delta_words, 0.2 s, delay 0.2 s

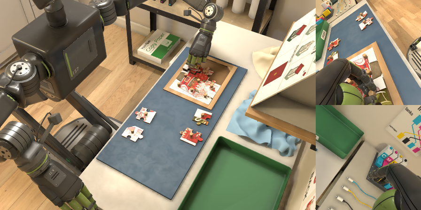R -206 782 346, 0 100 0, 86 0 -50, 96, tips 15 -12 123, 21 106 124, 4 106 125, -13 107 122, -28 104 102. L 153 963 1028, -8 100 3, 40 0 92, 5, tips 15 -37 124, 24 -57 126, 6 -58 125, -10 -41 63, -21 -39 57. Base. Camera 1010, 0 77 64, 100 0 0

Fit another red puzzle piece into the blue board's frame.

R right 1 down 1 near 1 tipaway 0 L right 3 down 7 near 2 tipaway 2 cw 1 tipleft 2 close 5t500498500i500503499m500500500r500500500l500500501 B500500500
